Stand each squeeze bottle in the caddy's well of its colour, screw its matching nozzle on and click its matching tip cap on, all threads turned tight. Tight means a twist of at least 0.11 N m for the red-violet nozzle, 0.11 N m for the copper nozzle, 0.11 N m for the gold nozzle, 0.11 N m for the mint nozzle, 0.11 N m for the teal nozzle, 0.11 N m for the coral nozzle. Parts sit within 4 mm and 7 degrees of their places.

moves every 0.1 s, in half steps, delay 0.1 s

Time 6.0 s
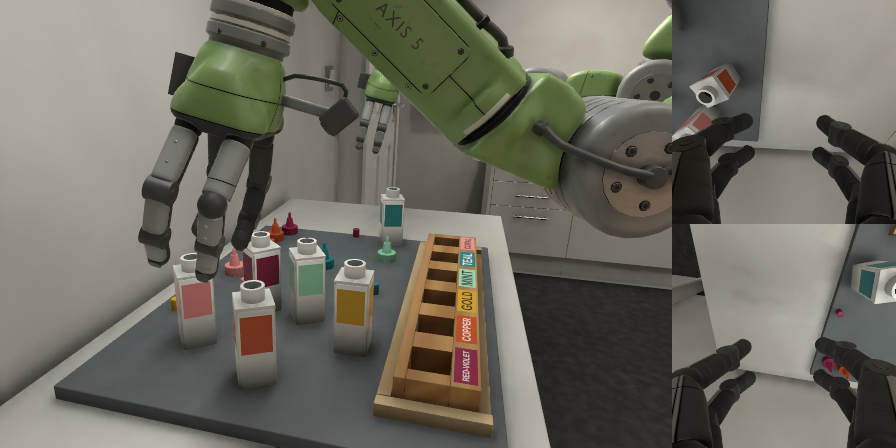C519 R519540513479597514489512401062t518461647i518539647m482539647r482461647e589513465 L476537343475597495493493400062t518539646i518461647m482461647r482539647e555519341

L529548613508458500500
L519558591508462503500
L511560564507470502500
L503548533506482500500
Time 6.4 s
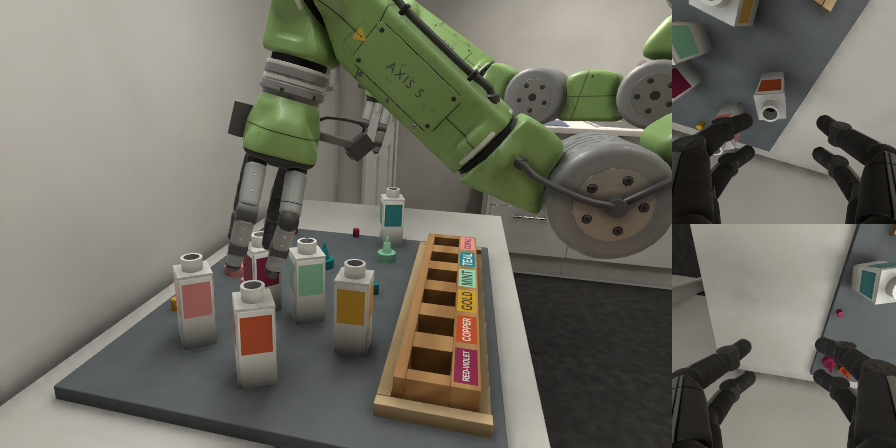C519 R519540514479597514489512401062t518461647i518539647m482539647r482461647e589513465 L481549366475597493524499403062t518539646i518461647m482461647r482539647e560530353

L498534510503492500500
L499516499
L502504496501500501500
L502498496
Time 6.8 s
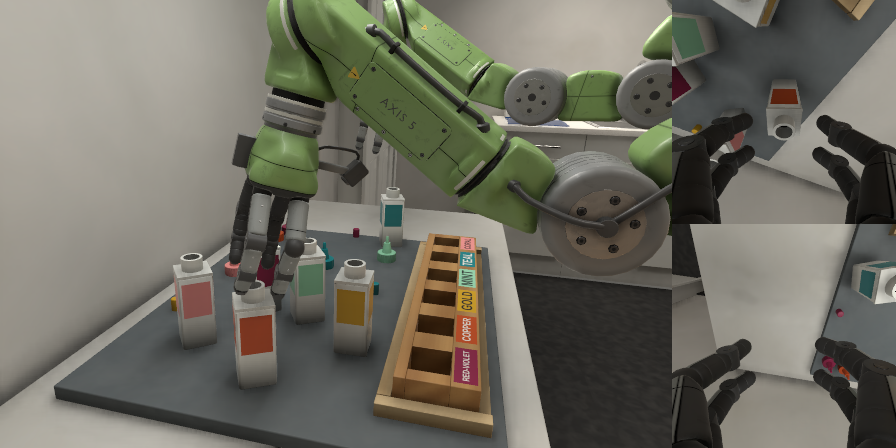C519 R519540513479597514489512401062t518461647i518539647m482539647r482461647e589513465 L481554367475597493527500404062t518539646i518461647m482461647r482539647e560532353

hold
L501500499t500497500i500503500m500503500r500497500
L501514499t500495500i500505500m500505500r500495500
L501528499t500495500
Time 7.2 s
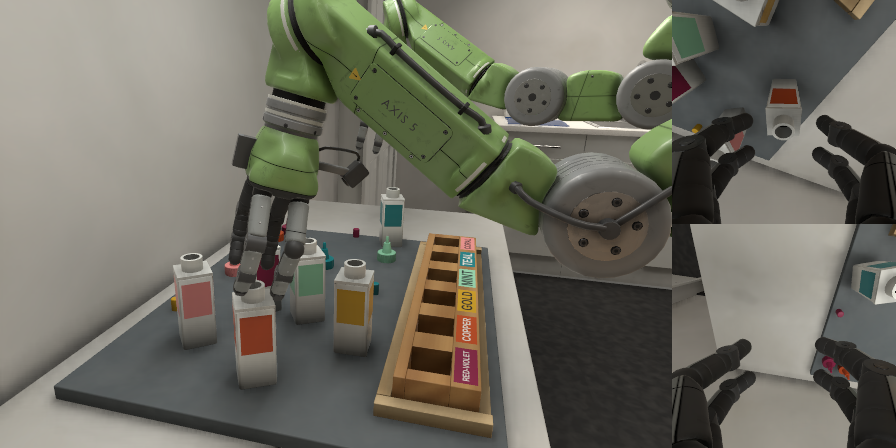C519 R519540514479597514489512401062t518461647i518539647m482539647r482461647e589513465 L481555367475597493527500404057t518537646i518463647m482463647r482537647e561533353

L500538497500498500500t500495500i500505500m500505500r500495500
L499540499t500495500i500505500m500505500r500495500
L499532499t500495500i500505500m500505500r500495500
L500522497t500495500i500505500m500505500r500495500
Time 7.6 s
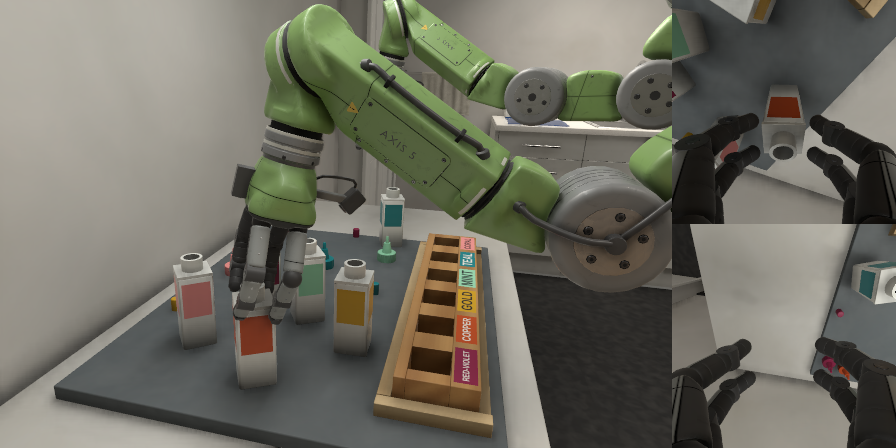C519 R519540513479597514489512401062t518461647i518539647m482539647r482461647e589513465 L480563367475597493528500404046t518531647i518469647m482469647r482531647e562536353

Lt500495500i500505500m500505500r500495500
L501502499t500495500i500505500m500505500r500495500
Lt500501500i500501500m500505500r500495500
Lt500498499i500504499m500504499r500496499
Lt500494498i500510497m500509497r500491497
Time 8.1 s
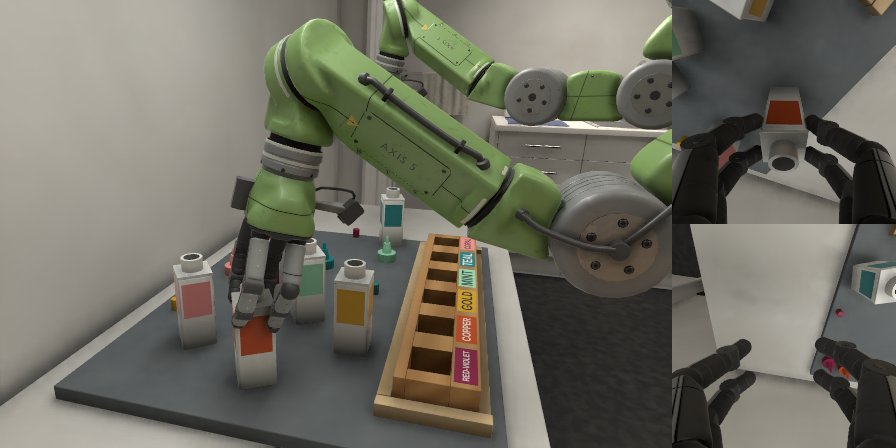C519 R519540513479597514489512401062t518461647i518539647m482539647r482461647e589513465 L480564367475597493528500404040t518527647i518472647m482472647r482528647e563537352

Lt500489497i500514496m500514496r500486496
L503498497i500514496m500514496r500486496
L504498496
hold
hold
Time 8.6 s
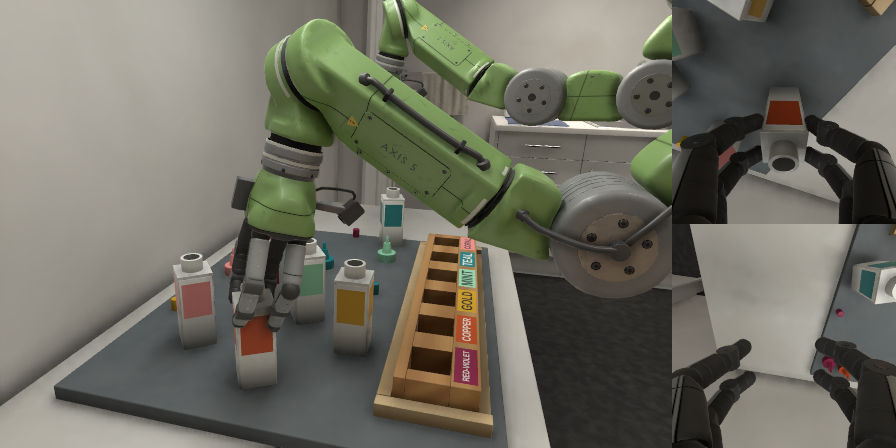C519 R519540514479597514489512401062t518461647i518539647m482539647r482461647e589513465 L480565367475597493528500404037t518526646i518473646m482473647r482527647e563537352

hold
L501484499
L501464499
L501432499
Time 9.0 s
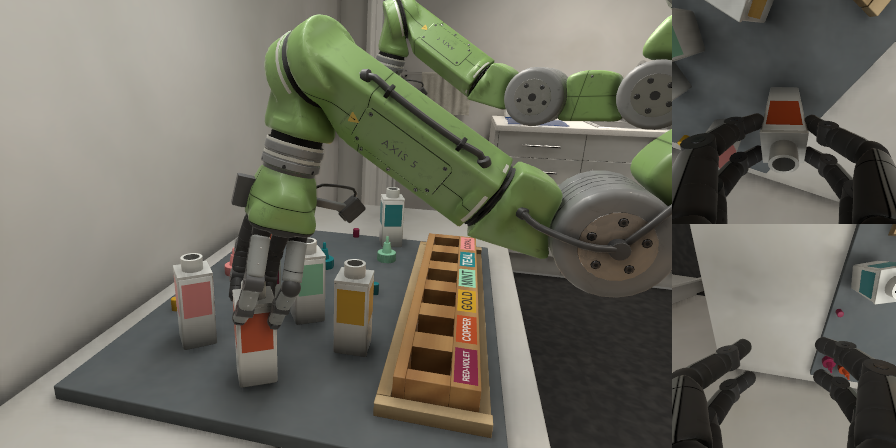C519 R519540513479597514489512401062t518461647i518539647m482539647r482461647e589513465 L480561367475597493528500404037t518526646i518473646m482473647r482527647e562536353

L506406500500502500500
L515394502503508500500
L527400502503512500500
L548408505504518502500
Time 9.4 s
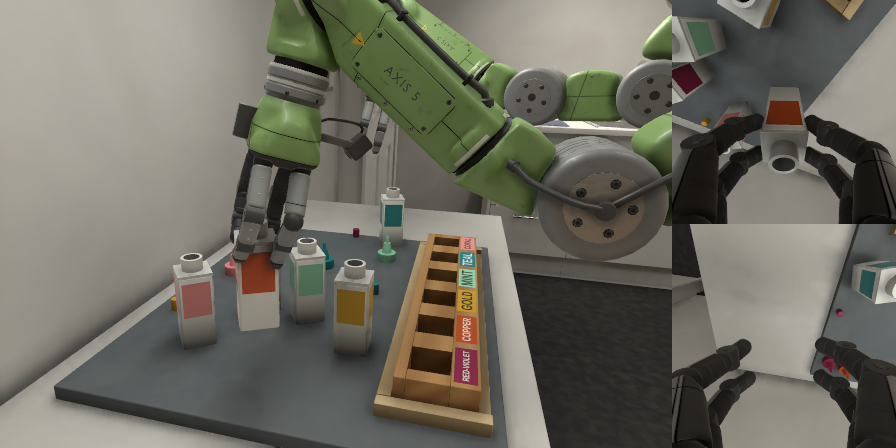C519 R519540514479597514489512401062t518461647i518539647m482539647r482461647e589513465 L482542367474597495523501403037t518526646i518473646m482473646r482527647e560525353

L576422511506524503500
L599438515507526504500
L617460520507528504500
L627486521507530504500
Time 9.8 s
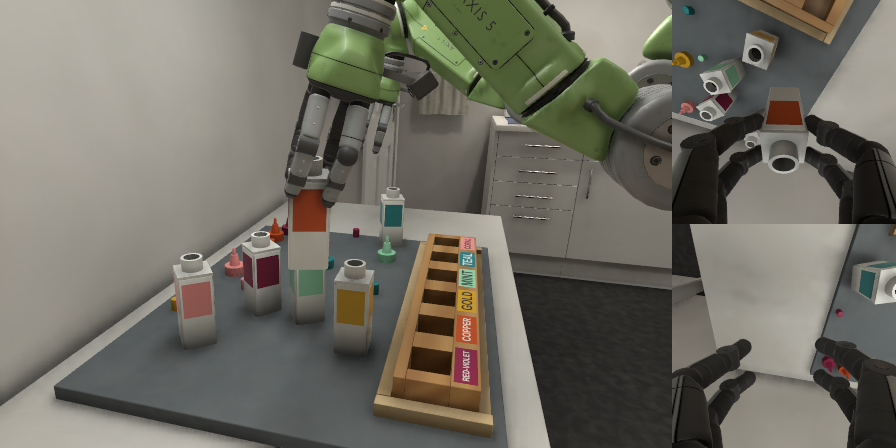C519 R519540513479597514489512401062t518461647i518539647m482539647r482461647e589513465 L501529371471596504505506400037t518526646i518473646m482473646r482527647e578516349

L631510523507532504500
L625532523505532506500
Re499498501 L614556520505530506500e607556463
L593574515505526506500
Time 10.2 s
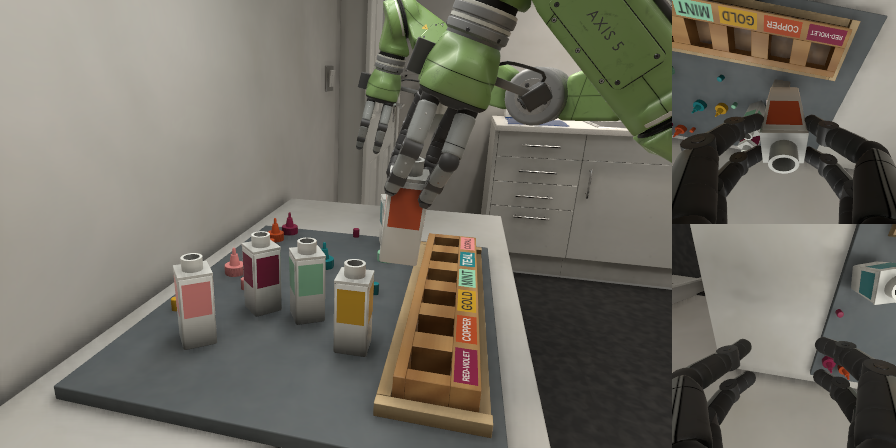C519 R519540514479597514489512401062t518461647i518539647m482539647r482461647e589513465 L524532375468594514485509402037t518526646i518473646m482473646r482527646e595523345

L559584508506518503500
Re500498500 L528578504504510502500e549544476
L510558502
L506536500
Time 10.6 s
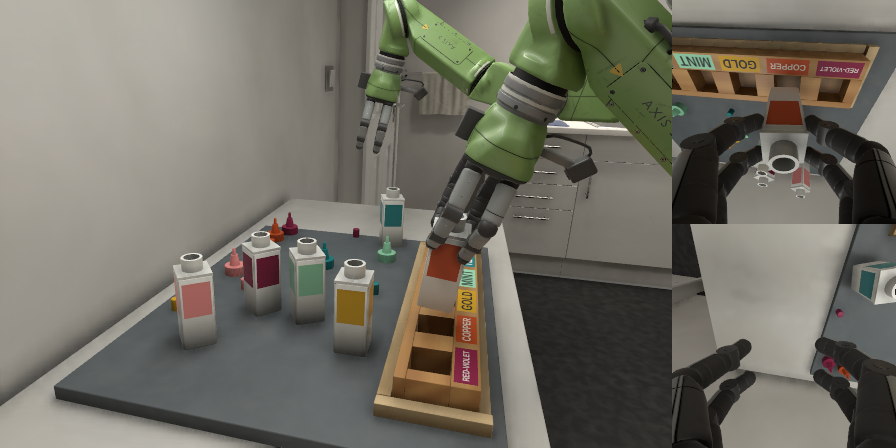C519 R519540513479597514489512401062t518461647i518539647m482539647r482461647e589512465 L535549377467592520474512404037t518526646i518473646m482473646r482527646e611535338

L503514497500500500500
hold
hold
L500508500
